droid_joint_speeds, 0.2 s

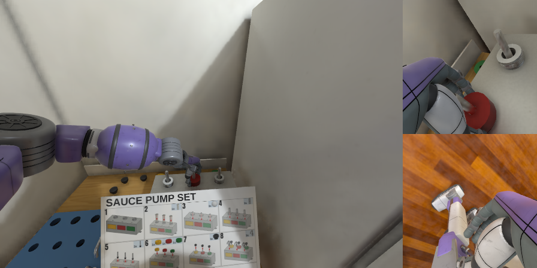R joints -11 29 -46 52 8 21 -152, -28 -214 491, 75 43 -51, -60 12 -79, 30, tips 15 25 124, 21 69 125, 4 69 126, -12 70 122. L joints 124 42 -117 99 59 -43 59, 588 137 927, 0 0 -100, -96 27 0, 51, tips 17 -14 125, 23 -81 126, 4 -78 126, -10 -44 55. Torso joints 440. Base. Camera 173 18 1354, 88 17 -45, 20 -98 0

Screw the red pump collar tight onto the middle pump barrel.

[0.00, 0.00, 0.00, 0.01, 0.00, -0.01, 0.00, 0.69, 0.000, 0.000, 0.000, 0.000, 0.000, 0.000, 0.000, 0.000, 0.000, 0.000, 0.000, 0.000, 0.07, 0.02, 0.02, 0.01, 0.10, -0.04, -0.07, 0.45, 0.000, 0.010, 0.001, 0.000, -0.010, 0.001, 0.002, -0.010, 0.002, 0.000, 0.000, 0.000, 0.000, 0.000, 0.000, 0.00]
